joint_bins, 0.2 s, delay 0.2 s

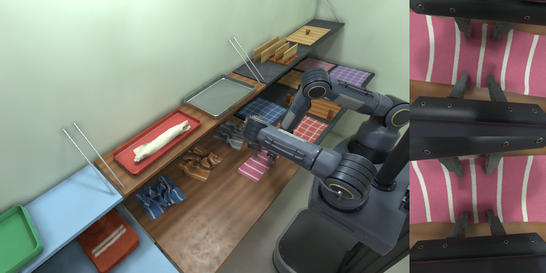R joints -43 79 -27 101 50 6 -19, 428 -8 18, 17 1 -99, 8 -100 0, 38. L joints 1 88 31 63 -59 63 -127, 515 -2 19, -18 -2 -98, -8 100 0, 40. Torso joints 591. Base. Camera 45 778 1013, 56 -47 -69, -71 -70 -10

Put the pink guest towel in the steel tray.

128 128 128 128 128 128 128 89 128 128 128 127 128 128 128 92 128 128 128 128
